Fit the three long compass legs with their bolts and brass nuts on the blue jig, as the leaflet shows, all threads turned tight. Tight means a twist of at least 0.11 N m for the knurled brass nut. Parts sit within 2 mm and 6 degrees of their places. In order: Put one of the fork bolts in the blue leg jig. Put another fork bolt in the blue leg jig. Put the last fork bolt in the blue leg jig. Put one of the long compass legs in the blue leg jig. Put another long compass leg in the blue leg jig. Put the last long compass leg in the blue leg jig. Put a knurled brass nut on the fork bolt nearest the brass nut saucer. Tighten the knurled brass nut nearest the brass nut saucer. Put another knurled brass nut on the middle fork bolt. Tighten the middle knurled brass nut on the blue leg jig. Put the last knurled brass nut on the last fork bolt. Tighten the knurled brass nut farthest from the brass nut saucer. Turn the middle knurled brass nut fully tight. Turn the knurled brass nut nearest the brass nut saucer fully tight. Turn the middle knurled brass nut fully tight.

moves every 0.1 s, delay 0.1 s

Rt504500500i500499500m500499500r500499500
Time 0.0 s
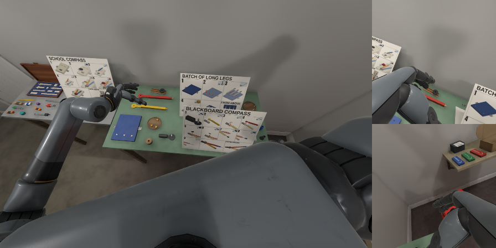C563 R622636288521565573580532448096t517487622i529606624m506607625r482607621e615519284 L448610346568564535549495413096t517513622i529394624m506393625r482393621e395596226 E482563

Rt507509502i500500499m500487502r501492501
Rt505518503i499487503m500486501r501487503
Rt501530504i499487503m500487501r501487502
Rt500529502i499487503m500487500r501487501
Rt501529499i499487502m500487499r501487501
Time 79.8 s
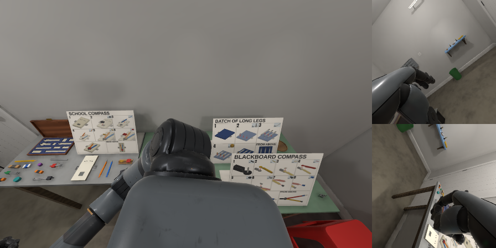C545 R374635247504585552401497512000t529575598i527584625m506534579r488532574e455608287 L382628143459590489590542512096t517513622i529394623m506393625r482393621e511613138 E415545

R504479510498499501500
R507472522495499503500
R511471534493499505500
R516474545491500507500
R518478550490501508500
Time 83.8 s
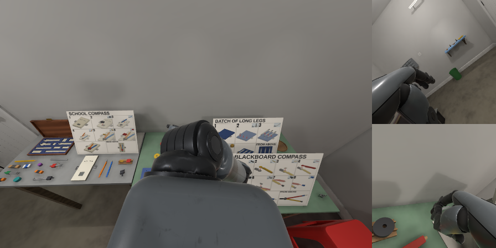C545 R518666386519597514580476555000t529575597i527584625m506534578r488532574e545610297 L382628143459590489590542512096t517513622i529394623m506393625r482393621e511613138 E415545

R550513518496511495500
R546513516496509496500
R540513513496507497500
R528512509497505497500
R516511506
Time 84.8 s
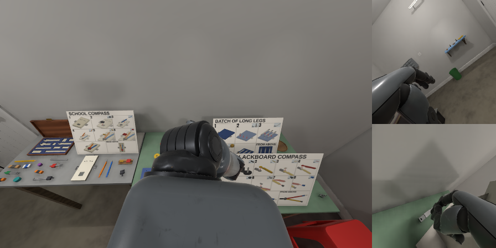C545 R545676395529596501587473541000t529575597i527584625m506534578r488532574e543609305 L382628143459590489590542512096t517513622i529394623m506393625r482393621e511613138 E415545

hold
R499500501e508492507
Re517482515
Re521474521
Re519471523
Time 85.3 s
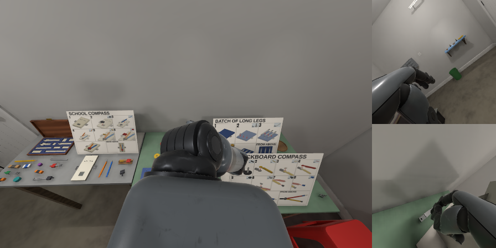C545 R545676395529596501587473541000t529576597i527584625m506534578r488532574e546605308 L382628143459591489590542512096t517513622i529394623m506393625r482393621e511613138 E415545

R500500500e516469525
Re512469526
Re508468527
Re504467528
Re500466529
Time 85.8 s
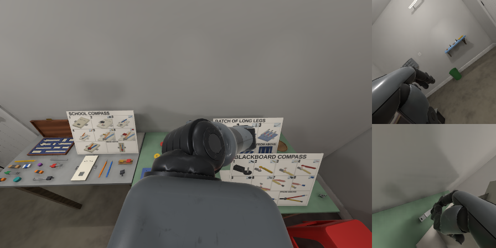C545 R545676395529596501587473541000t529576597i527584625m506534578r488532574e553589322 L382628143459590489590542512096t517513622i529394623m506393625r482393621e511613138 E415545

Re496469527
Re496480517
hold
hold
R506505501500500499500
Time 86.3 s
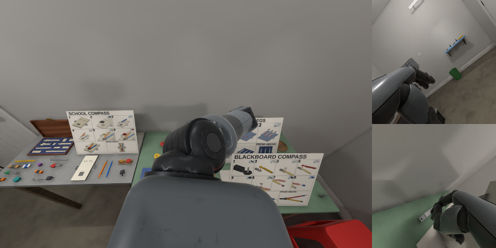C545 R545676395529596501587473541000t529576597i527584625m506534578r488532574e552577332 L382628143459590489590542512096t517513622i529394623m506393625r482393621e511613138 E415545

R513512502500500497500
R516515502500499497500
R516515502500499497500
R512514502500500498500
R505512501500500499500
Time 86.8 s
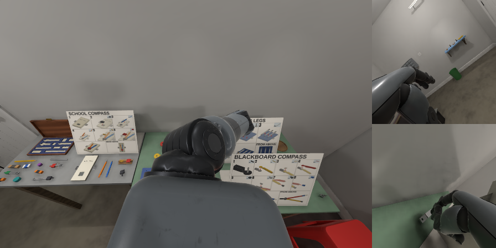C545 R552682396534594501586469541000t529576597i527584625m506534578r488532574e550581331 L382628143459590489590542512096t517513622i529394623m506393625r482393621e511613138 E415545

R502508500
R500506500
hold
Rt500502498
Ri500496501
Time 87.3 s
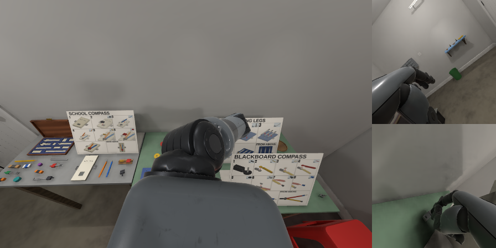C545 R553685397534594501585468541000t529576597i527585625m506534578r488532574e548584332 L382628143459590489590542512096t517513622i529394623m506393625r482393621e511613138 E415545

Ri499495501
R500502499i499493501
R494502498500500502500i499492500
R487502496499500503500i499491499
R480502494499500504500i499491499
R475501493499500505500e499498501
R474500494499500506500i500495499e499498502
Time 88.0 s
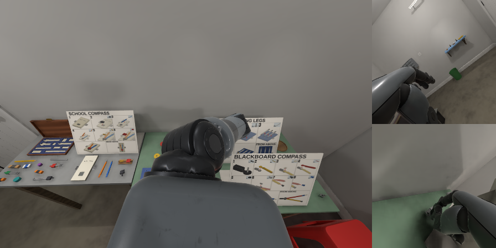C545 R547686395531595501586471541000t529575598i527583625m506534578r488532574e548584331 L382628143459590489590542512096t517513622i529394623m506393625r482393621e511612138 E415545

R474499495499500506500i500496500e499500502
R474499497500500505500i500499500e498501502
R475498498500500505500i500501500
R474498498500500505500
R474498499500500505500
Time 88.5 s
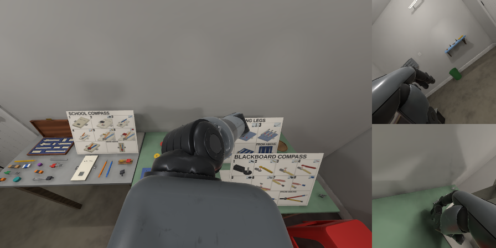C545 R534685392522597501589479542000t529576597i527584624m506534578r488532574e547584332 L382628143459590489590542512096t517513622i529394623m506393625r482393621e511613138 E415545

R474499499500500505500i500499501
R476499499499500504500
R476499499499500504500
R478498499500500504500i500498500
R483499499500500503500
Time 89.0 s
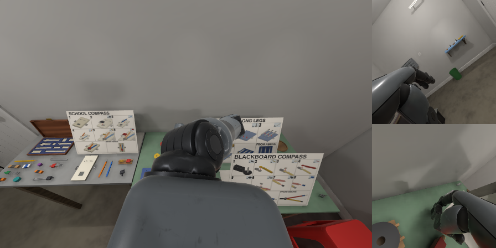C545 R519685392513599500590488542000t529576597i527586625m506534578r488532574e544587333 L382628143459590489590542512096t517513622i529394623m506393625r482393621e511613138 E415545

R488498500500500502500
R494494500e500495503
R498490500500499501500
R503490500500496500500
R506493501499492499500
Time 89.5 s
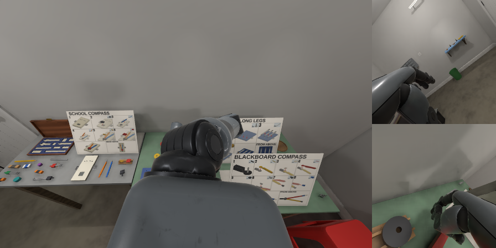C545 R514682391511599501590490543000t529576597i527585625m506534578r488532574e545585333 L382628143459590489590542512096t517513622i529394623m506393625r482393621e511613138 E415545

R508495501498488498500
R509496502498485498500
R511497502498483498500
R512496502498482498500
R512496502498482497500e510479502
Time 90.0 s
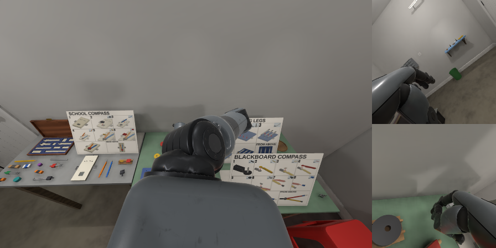C545 R519679392514599500575489565000t529576597i527585625m506534578r488532574e551577333 L382628143459590489590542512096t517513622i529394623m506393625r482393621e511613138 E415545

R511496502498482497500
R511496502497482498500
R512496502497482498500
R512495502497482498500
R512496502497482497500
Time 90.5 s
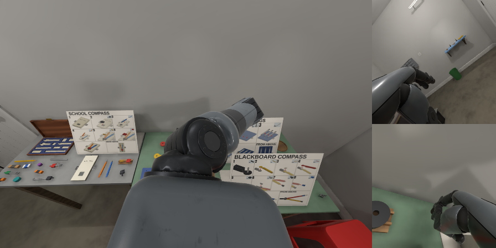C545 R526677394519598501549490587000t529576597i527585625m506534578r488532574e556566334 L382628143459590489590542512096t517513622i529394623m506393625r482393621e511613138 E415545

R510496502497484498500
R509497502497486498500e513498486
R507498501497489499500e516509479
R506498500498493499500e513511481
Re507507489
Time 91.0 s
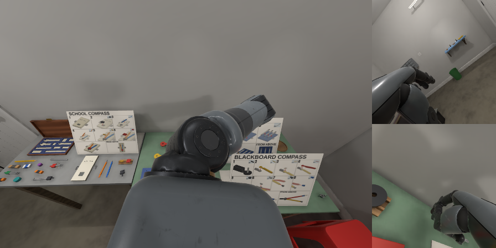C545 R531675394522598501524494597000t529576597i527585625m506534578r488532574e562565327 L382628143459590489590542512096t517513622i529394623m506393625r482393621e511613138 E415545

hold
R500500501
hold
hold
hold
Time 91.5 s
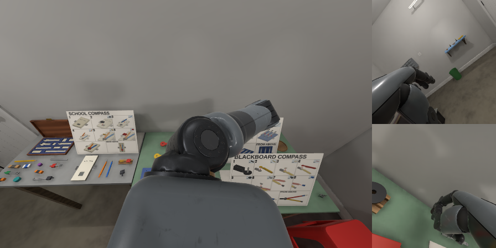C545 R531675395522597501523494597000t529576597i527585625m506534578r488532574e562566326 L382628143459590489590542512096t517513622i529394623m506393625r482393621e511613138 E415545

R502501499501503499500
R505502500502506499500
R507504500503510498500
R509504500504513498500
R510504500505515497500
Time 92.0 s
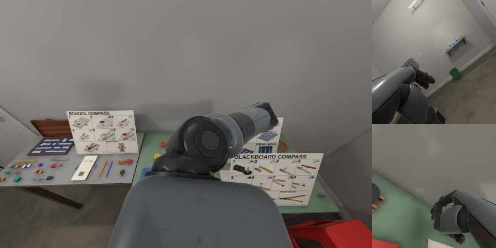C545 R533676395525597502533490594000t529576597i527585625m506534578r488532574e561570325 L382628143459590489590542512096t517513622i529394623m506393625r482393621e511613138 E415545

R512505500505517497500
R512505500505517497500e492516501
R512505500506517497500
R511505501506516497500
R512505500506516497500
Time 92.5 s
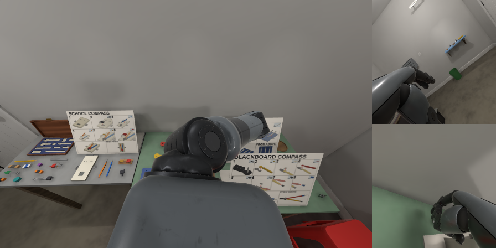C545 R540679395530595503560479577000t529576597i527585625m506534578r488532574e558579324 L382628143459590489590542512096t517513622i529394623m506393625r482393621e511613138 E415545

R512505500506517497500
R511505500506516497500
R510504500506514497500
R509504500505512498500
R507503500504509499500
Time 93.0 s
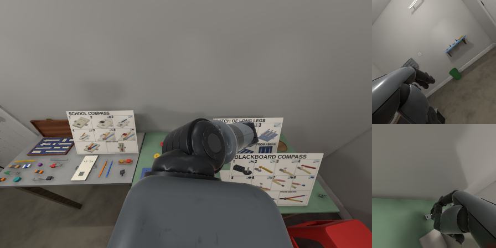C545 R546681395535594504576469557000t529576597i527585625m506534578r488532574e554587324 L382628143459590489590542512096t517513622i529394623m506393625r482393621e511613138 E415545

R505502500503507499500
hold
R501500500
hold
hold
R498504501
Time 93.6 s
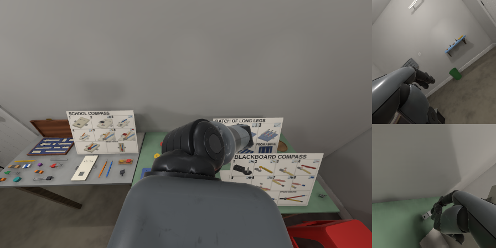C545 R548682395537593504581466547000t529576597i527585625m506534578r488532574e551590323 L382628143459590489590542512096t517513622i529394623m506393625r482393621e511613138 E415545

R496509501
R496510501e492505504
R498509500
R499506500
R500505499
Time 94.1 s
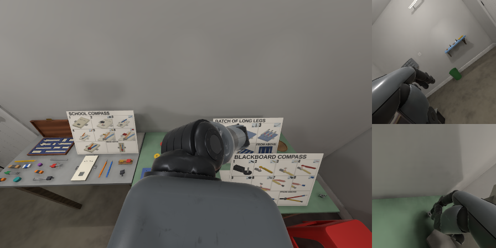C545 R547686395537593504581466547000t529576597i527585625m506534578r488532574e548592324 L382628143459590489590542512096t517513622i529394623m506393625r482393621e511613138 E415545

R500504500
R499504500i500497500
R496504499i500495500
R493503498i499493500
R491502498i499490500
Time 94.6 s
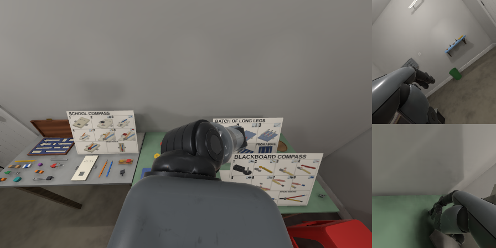C545 R546687395537593505581465547000t529576597i527586625m506534578r488532574e547594325 L382628143459590489590542512096t517513622i529394623m506393625r482393621e511613139 E415545

R490502497i499489500
R490502497i499488500
R491501498500500500500i499494500
R491500498i500498500
R492500498i500500499
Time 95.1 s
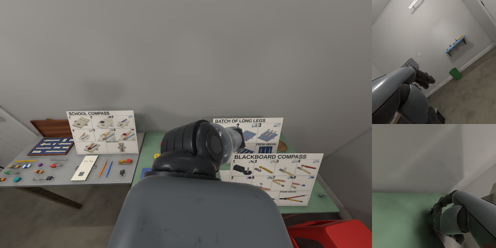C545 R541688394537593505581465547000t529575598i527582625m506534578r488532574e546595324 L382628143459590489590542512096t517513622i529394623m506393625r482393621e511613138 E415545

Ri500501500
R499500500
hold
hold
R500491500t500500499
R501483500499499499500
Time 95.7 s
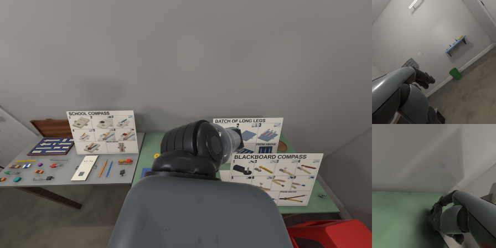C545 R539688393537593504581465547000t529576597i527585625m506534578r488532574e545596324 L382628143459590489590542512096t517513622i529394623m506393625r482393621e511613138 E415545

R503484501497495497500
R505491503494491495500
R507496504492489494500e504488508
R509498504491488493500
R508498505490488493500
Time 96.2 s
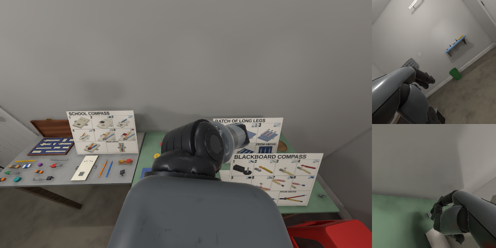C545 R542682394543590502573464558000t529575597i527585625m506534578r488532574e549590326 L382628143459590489590542512096t517513622i529394623m506393625r482393621e511613139 E415545

R508498505489488493500
R509498504489487493500
R509498504489487494500
R509499504489488494500
R509499505489489494500
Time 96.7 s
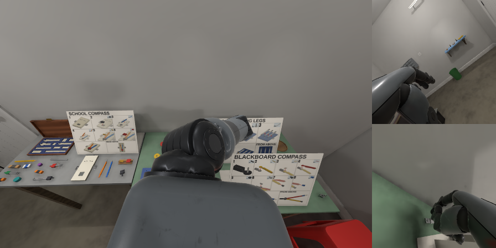C545 R547681397555584496552470580000t529575597i527585625m506534578r488532574e550584329 L382628143459590489590542512096t517513622i529394623m506393625r482393621e511613138 E415545

R509498505488489494500
R508498504488489494500
R508498504488489494500
R509498504487489494500
R508498504488490495500e499488508
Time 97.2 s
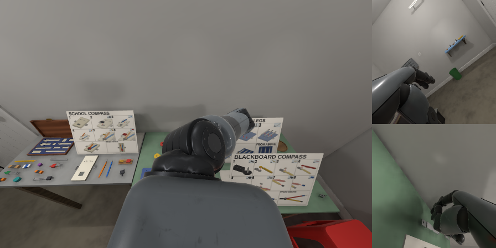C545 R552679399565575491530484594000t529575597i527585625m506534578r488532574e551579333 L382628143459590489590542512096t517513622i529394623m506393625r482393621e511613138 E415545

R506499504490492496500e498490507
R504499503493495497500
R504499501495497498500
R502499501497498499500
hold
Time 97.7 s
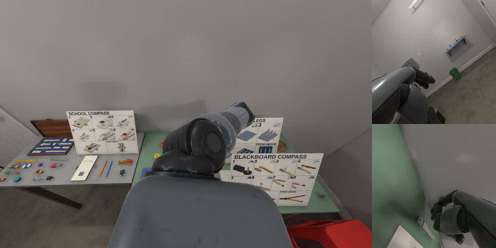C545 R555679400572568488517499599000t529575597i527585625m506534578r488532574e550574335 L382628143459590489590542512096t517513622i529394623m506393625r482393621e511613138 E415545

hold
Rt500496503i500495500m500500503r500500502
Rt499492509i500497501
Rt499491509i500497501r500500502
Rt499491509i500497501m500500502r500500502
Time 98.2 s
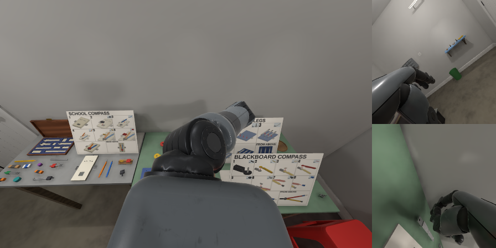C545 R555678401572568488516500599000t528569604i527582625m506534581r488532576e550574336 L382628143459590489590542512096t517513622i529394623m506393625r482393621e511613138 E415545

Rt500491508i500495500
Rt500491506i499495499r500499501
Rt499492505i499495500r500499501
Rt499493504i500496500
Rt499493504i500496500
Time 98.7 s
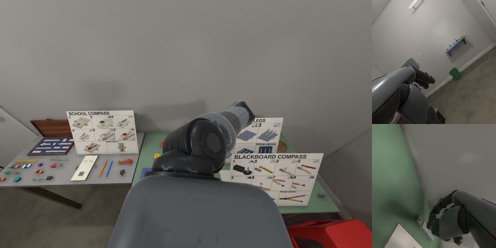C545 R555678401572568488517500599000t528557613i526575625m506534583r488531578e550574336 L382628143459590489590542512096t517513622i529394623m506393625r482393621e511613138 E415545

Rt499491505i500495500
Rt499489505
Rt498488505i500496499
Rt499500502i500495499
Rt498488503
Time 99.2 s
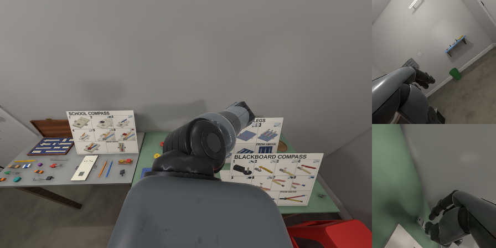C545 R555679401572568488517500599000t526543621i525568625m506534583r488531578e550574336 L382628143459590489590542512096t517513622i529394623m506393625r482393621e511613138 E415545

Rt499489503
Rt499490502
Rt499492501
hold
Rt500496501
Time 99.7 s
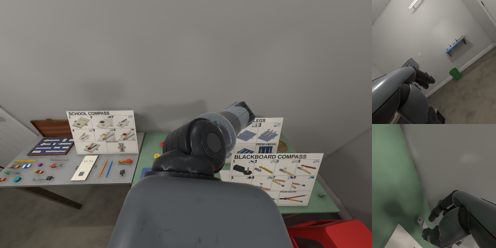C545 R555678401572568488517500599003t524530623i525565624m506534583r488531578e550574336 L382628143459590489590542512096t517513622i529394623m506393625r482393621e511613138 E415545

hold
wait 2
R505502501
R509505503
R511507504
R510507504
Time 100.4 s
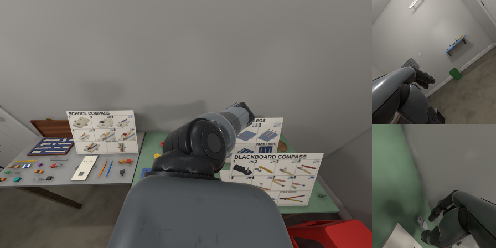C545 R558680401572568488517500599005t524528624i525565624m506534583r488531578e550576335 L382628143459590489590542512096t517513622i529394623m506393625r482393621e511613138 E415545

R507506502
R504506501
R502506500
R501505500
hold
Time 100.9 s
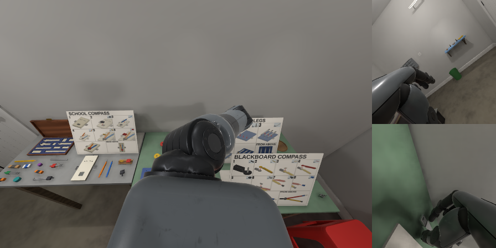C545 R561683402572568488517500599005t524528624i525565624m506534583r488531578e549579334 L382628143459590489590542512096t517513622i529394623m506393625r482393621e511613138 E415545

hold
Rt499506500i500497500
Rt499510498i499494498
hold
Rt500505499
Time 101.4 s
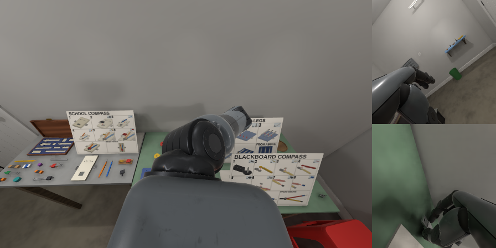C545 R561684402572568488516500599000t523534623i525562623m506534583r488531578e549579334 L382628143459590489590542512096t517513622i529394623m506393625r482393621e511613138 E415545

Rt501503499
hold
Rt502503499
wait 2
R497499500
R494498499
R489498499
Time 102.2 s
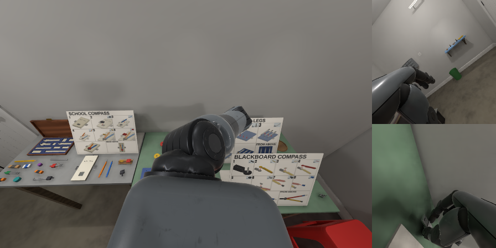C545 R560684402572568488516500599000t524534623i525562623m506534583r488531578e548579335 L382628143459590489590542512096t517513622i529394623m506393625r482393621e511613138 E415545

R484499498500501500500
R478499497t499503499
R475499497500501500500t498503499
R473500497
R473500497500501500500e490504505
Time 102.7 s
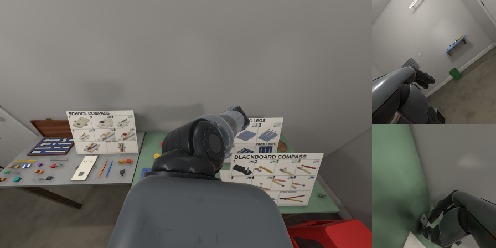C545 R551683401572568487518500598000t523536623i525561623m506534583r488531578e547580335 L382628143459590489590542512096t517513622i529394623m506393625r482393621e511613138 E415545

R474500497t500501500e489505506
R474500498500501500500t501501500i500499500
R473500497500502500500
R473500497
R474500498t501500500
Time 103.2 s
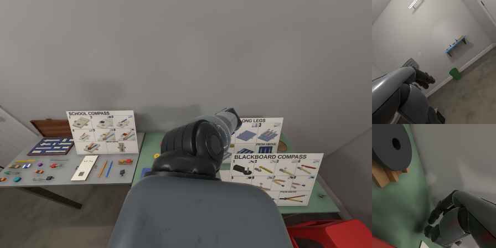C545 R535683399571568486520500598000t523538622i525559623m506534583r488531578e540584338 L382628143459590489590542512096t517513622i529394623m506393625r482393621e511613138 E415545

R475500498500501500500
R478500498
R482500498499501500500
R487501499
R491502499500501500500
